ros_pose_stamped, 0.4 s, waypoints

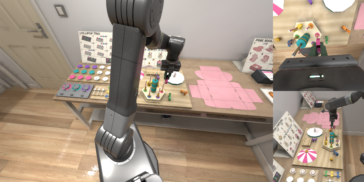R 310 -421 195, 0 0 -100, -47 -88 0, 12. Camera -98 -31 685, 59 -24 -77, -38 -92 0
pose: {position: {x: 0.3095, y: -0.4206, z: 0.1949}, orientation: {x: 0.970, y: -0.243, z: 0.002, w: 0.001}}
gripper: {position: 0.0117}

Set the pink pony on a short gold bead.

pose: {position: {x: 0.3132, y: -0.4164, z: 0.1869}, orientation: {x: 0.970, y: -0.243, z: 0.003, w: 0.001}}
gripper: {position: 0.0088}
